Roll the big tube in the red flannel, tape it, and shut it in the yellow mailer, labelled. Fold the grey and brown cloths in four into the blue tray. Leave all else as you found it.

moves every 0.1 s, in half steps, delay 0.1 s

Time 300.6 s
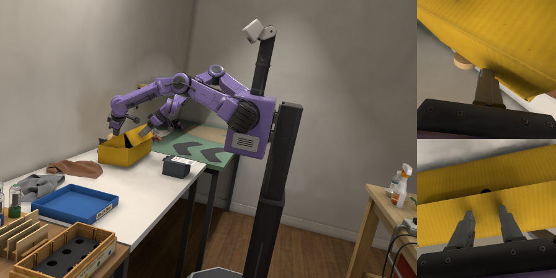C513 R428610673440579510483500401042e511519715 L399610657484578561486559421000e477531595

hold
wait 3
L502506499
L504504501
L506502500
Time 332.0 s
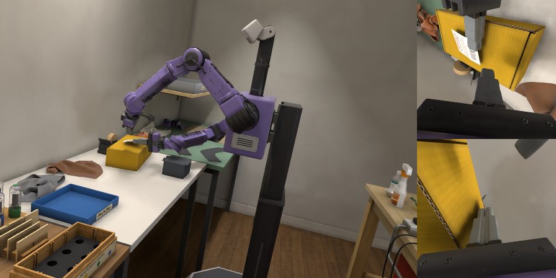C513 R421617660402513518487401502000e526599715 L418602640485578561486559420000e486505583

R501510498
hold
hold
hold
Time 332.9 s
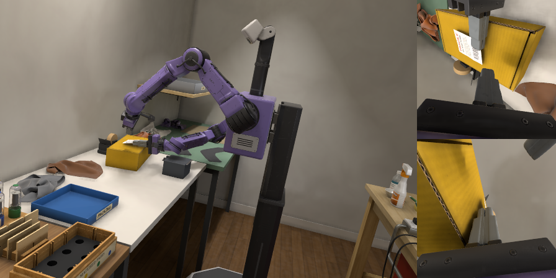C513 R421618659402513518487401502011e527600715 L418602640485578561486559420000e486505583

hold
R503496495
R507498489
R513500480
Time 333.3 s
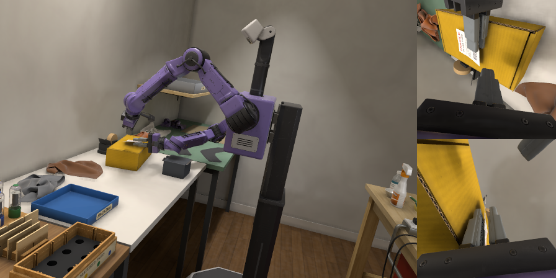C513 R422617659402513518487401502013e526599715 L418602640485578561486559420000e486505583

R521500471
R529500464499500498500
R537498464499500496500
R545494468498500494500
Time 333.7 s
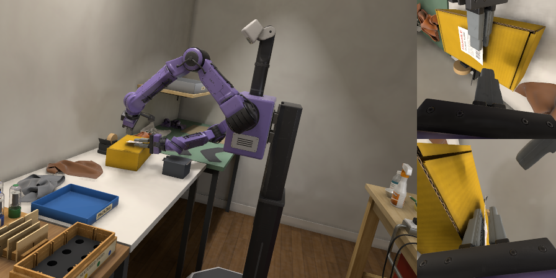C513 R424617656402513517487401502013e526600714 L418602640485578561486559420000e486505583

R552486478497500490500e513508502
R555476490498500486500e517504514
R557466504497500482500
R555458517496500478500
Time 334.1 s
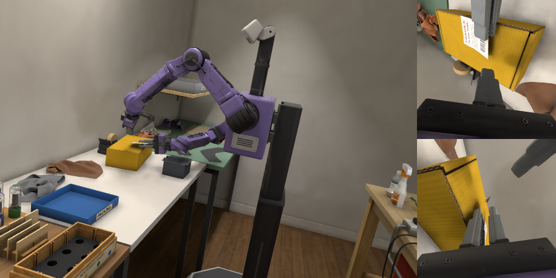C513 R431615651403518517482402503013e528601714 L418602640485578561486559420000e486505583

R546460522496502478500
R535466521496502480500
R521478515498500486500
hold
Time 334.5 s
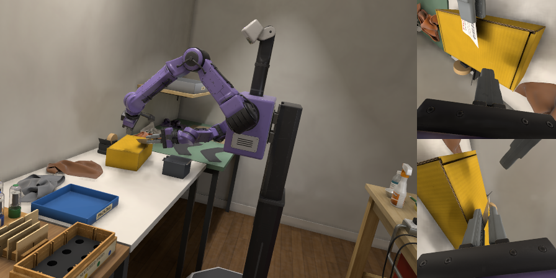C513 R439609654406529517472404505013e530599719 L418602640485578561486559420000e486505583

R505494503501500496500
R501498502
hold
hold
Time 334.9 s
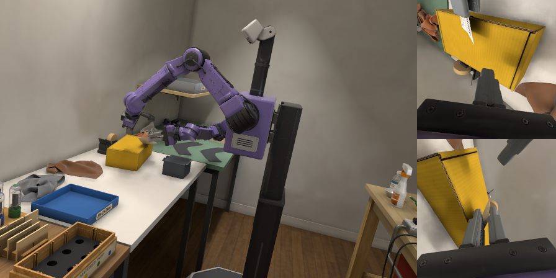C513 R440608655407532517468405505013e530598720 L418602640485578561486559420000e486505583

hold
R500500500500500500495
hold
R500500500500500500497
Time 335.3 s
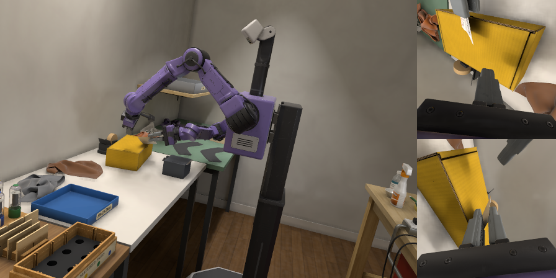C513 R440608655407532517468405505006e529598720 L418602640485578561486559420000e486505583

hold
hold
hold
hold
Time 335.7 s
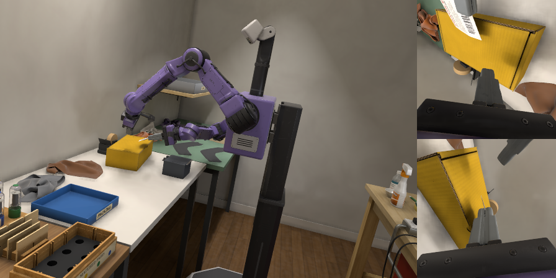C513 R440608655407532517468405505000e529598720 L418602640485578561486559420000e486505583

hold
hold
hold
hold
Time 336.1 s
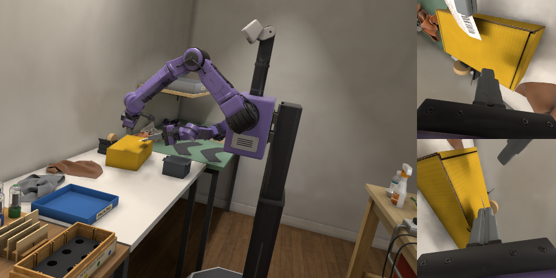C513 R440608655407532517468405505000e529598720 L418602640485578561486559420000e486505583

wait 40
R494498500
R485496500499500502500
R471494502500500506500
R463492503500500508500e493502490
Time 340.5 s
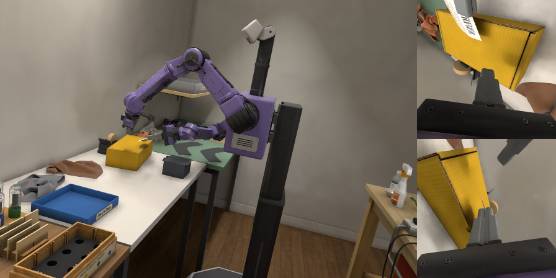C513 R440608655407532517468405505000e529598720 L418602640485578561486559420000e486505583

R457492502502500508500
R455496503502500508500
R453500503502500508500
R453504503500500508500
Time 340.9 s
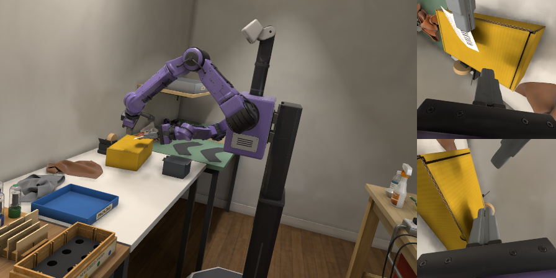C513 R434607656406529518472404505000e527598718 L418602640485578561486559420000e486505583

R453508503500500508500
R455510503
R461508501502498506500e492504486
R469506501
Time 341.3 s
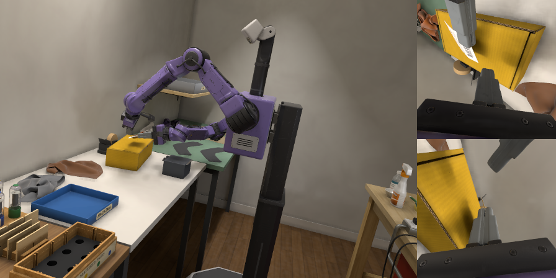C513 R426608656405524518476403505000e525597716 L418602640485578561486559420000e486505583

R482504501501500504500
hold
hold
hold
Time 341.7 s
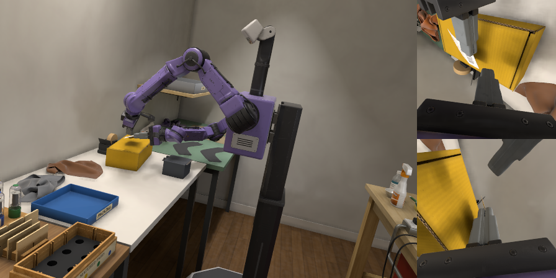C513 R422609656404522518478403504000e524598714 L418602640485578561486559420000e486505583

hold
R500502500
R498506501501500502500
R496510499
R496514499501500504500
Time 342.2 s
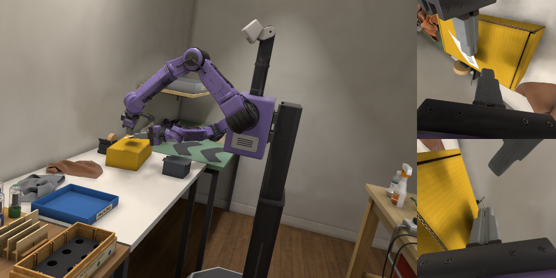C513 R422609656404522518478402504000e524598714 L418602640485578561486559420000e486505583

R494518500502500506500 L497500505499500498500
R496520501 L493500512499500496500
R496520499500498506500 L488500524498500492500
R496518501500498506500 L483500534497500490500
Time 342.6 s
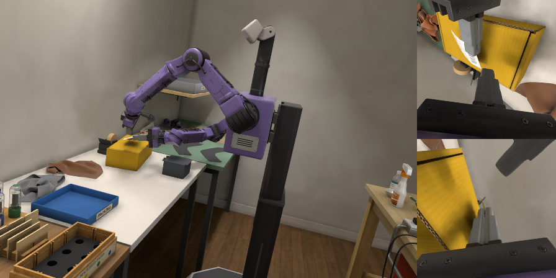C513 R421611656404520518481402503000e524599714 L418602640485578560486559420000e486505584

R496520501 L480500539497500488500
R498518499502500506500 L479500542494500487500
R499518498 L479500542494500487500
R499518498501500504500 L479500542494500487500
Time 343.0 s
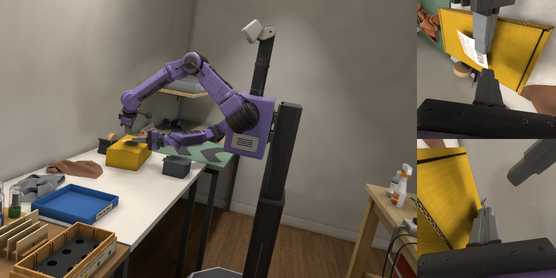C513 R421614656403517517483401503000e525600713 L415602645490580559490558419000e485510590

R499518498501500504500 L481502543497500488500e484546524
R499520498501500504500 L484504544497500488500
R501518496501500504500 L490510543
R501514496501500504500 L496514543498500494500
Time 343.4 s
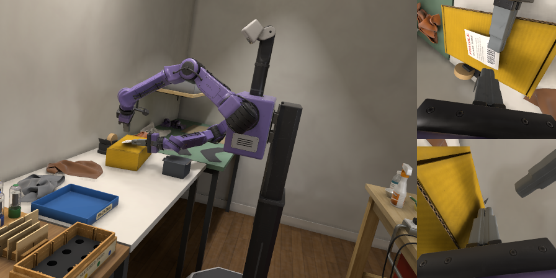C513 R421617656403515518486401502000e525600712 L412603652496582557493556418000e484517595

L502520543
L504520543
L504522543501502498500
L504522543
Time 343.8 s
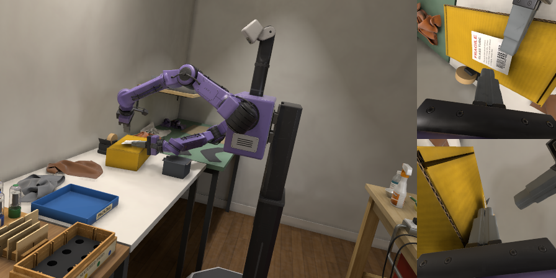C513 R421619656402513518487401502000e525601712 L412605658498583556495556417000e483523598

L504524543e490536509
L505524544e490536507
L505522544500502500500e489538505
L504522543e492540507
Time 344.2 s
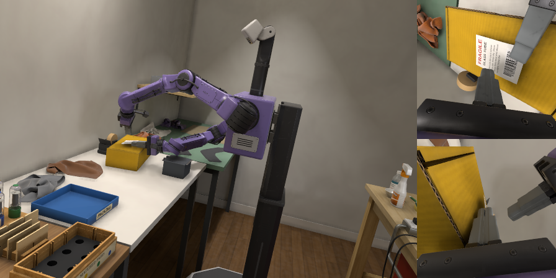C513 R421619656402513518487401502000e525601712 L413609665500583556495556417000e481528600

L504524541499502498500
L504528536
L503534532
L505536530
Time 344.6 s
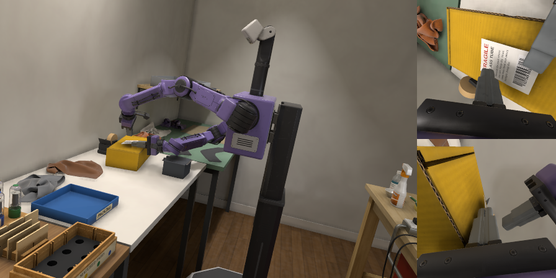C513 R421619656402513518487401502000e525601712 L413613672501583556494556417000e480537602

L505532525
L504528520e498532501
L503522512e495522497
L502520506
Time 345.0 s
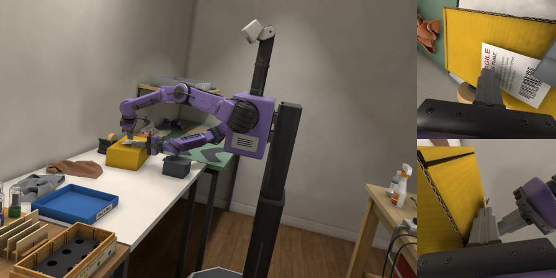C513 R421619656402513518487401502000e525601712 L414618676501583556494556417000e480542603

R500500500 L501516502
L500514500
L500510500
L500508500
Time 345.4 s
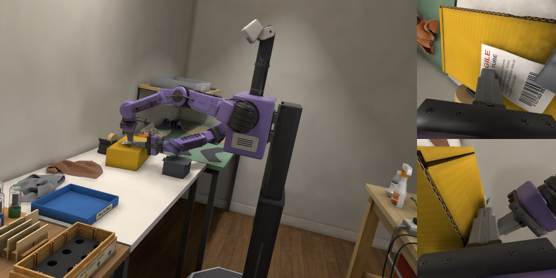C513 R421619656402513518487401502000e525601712 L414620676501583556494556417000e479545602

hold
hold
hold
hold
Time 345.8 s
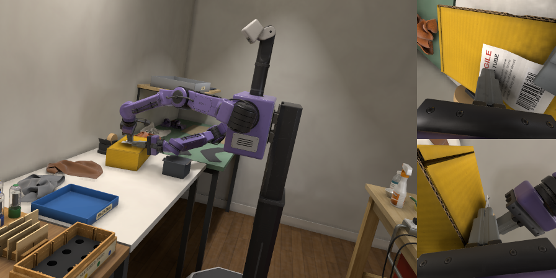C513 R421619656402513518487401502000e525601712 L414621676501583556494556417000e479546602

R500496500
R500494500500500500512
R500492500
R500492500
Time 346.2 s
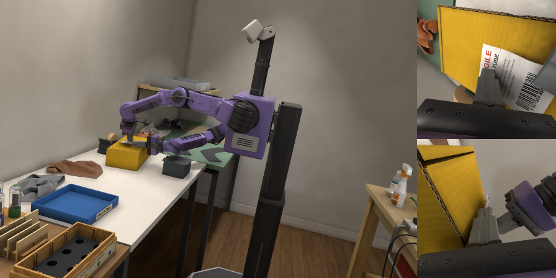C513 R421618656402513518487401502005e525601712 L414621676501583556494556417000e479546602

R502494501
R506496500e507504502
R515498500e512506505
R523498500e517508508
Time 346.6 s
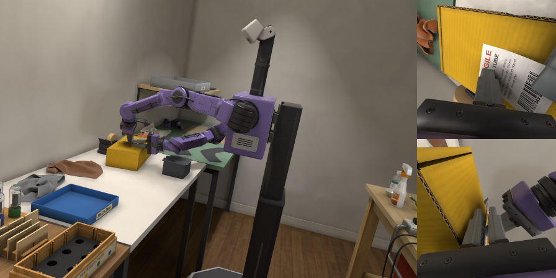C513 R421617656402513518487401502012e526601712 L414621676501583556494556417000e479546602

R535498498
R544498500499500498500
R552496501498500494500
R559494503497500490500
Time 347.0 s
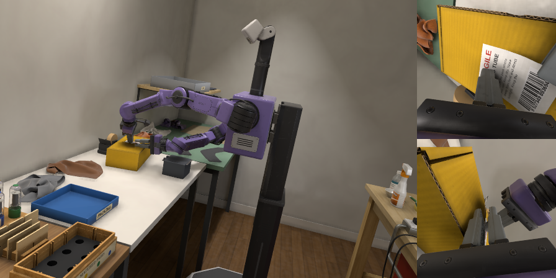C513 R425617656402513518487401502012e528602713 L414621676501583556494556417000e479546602

R565486510497500484500
R571478514496500480500e533492540
R573468522496496472500e534480552
R574462524495490468500e534470559
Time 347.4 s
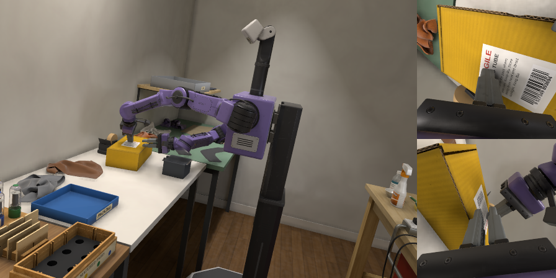C513 R435615657404520517480402503012e532601718 L414621676501583556494556417000e479546602

R565462522495488468500
R553466518496486472500
R534478511498490480500
hold
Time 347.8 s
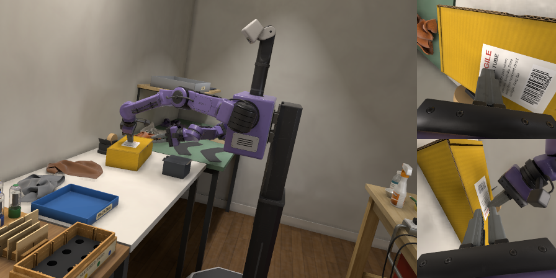C513 R446610660407535511465407504012e537596727 L414621676501583556494556417000e479546602

R505496503500498494500
hold
R500500500
hold
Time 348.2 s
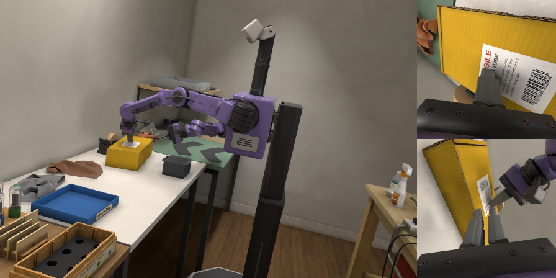C513 R448608661409540509460409504012e537594729 L414621676501583556494556417000e479546602

hold
L501500496
L502500491
L502500485501498502500
L502502479501498504500
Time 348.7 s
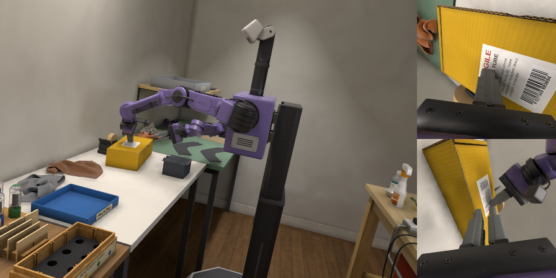C513 R448608661409541509460409504012e537594729 L414621676501583556494556417000e479545602

L500502473499496504500
L502500470499496504500
L500500471499496504500
L501500475500496506500
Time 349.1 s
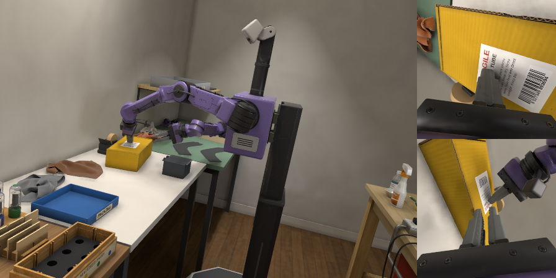C513 R448608661409541509460409504012e537594729 L414621672498583556495556417000e479539602

L501502481
L502502487500498506500
L501502489499496504500
L501500489500496506500
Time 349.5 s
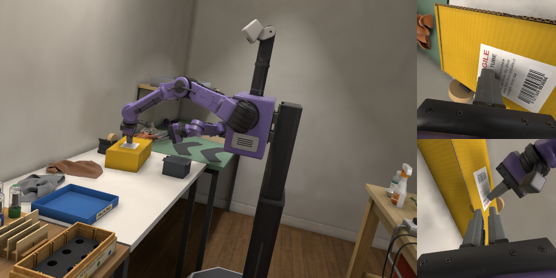C513 R448608661409541509460409504012e537594729 L414621669494582557494556418000e479534600

L500500485
L498500480499496504500
L498500473
L498500471
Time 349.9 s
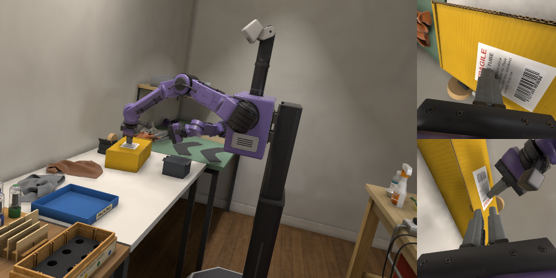C513 R448608661409541509460409504012e537594729 L414621667491582556495556417000e480531600

L499500469501500502500
L499500469
L499500469
L498500471
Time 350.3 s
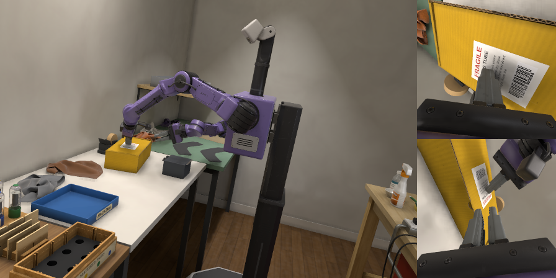C513 R448608661409541509460409504012e537594729 L414621663490582557495556418000e479528597

L498502480
hold
hold
hold
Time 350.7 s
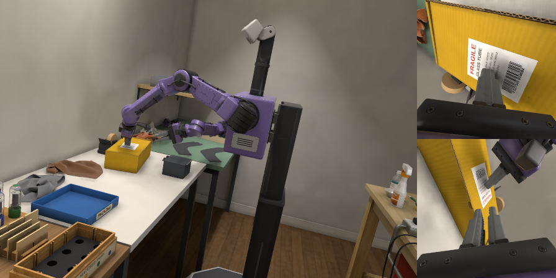C513 R448608661409541509460409504012e537594729 L414621660490582557494556418000e479527595

L499502498
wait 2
L499496498
L499490498
L503480495
L504470493499498504500
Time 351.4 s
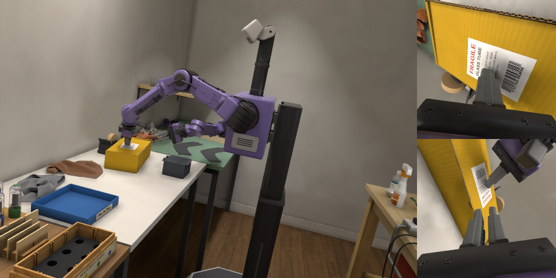C513 R448609661409541509460409504012e537594729 L414621659490582557495556418000e479527595

L508458485500494508500
L513450480500492513500e521434479
L517446472501490512500
L521450471501492512500
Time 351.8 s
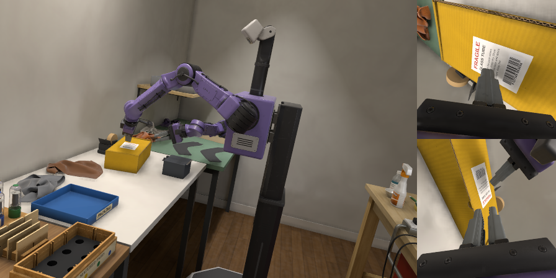C513 R448608661409541509460409504012e537594729 L415615657485581556494556417000e481520594

L518464476
hold
hold
hold
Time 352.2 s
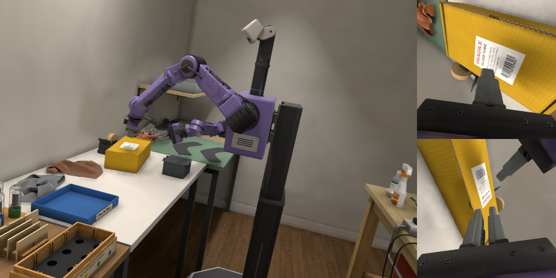C513 R448608661409541509460409504012e537594729 L417609654480580556495556418000e484512590

hold
hold
L499504496499500498500
L498510494
L495520491499500496500
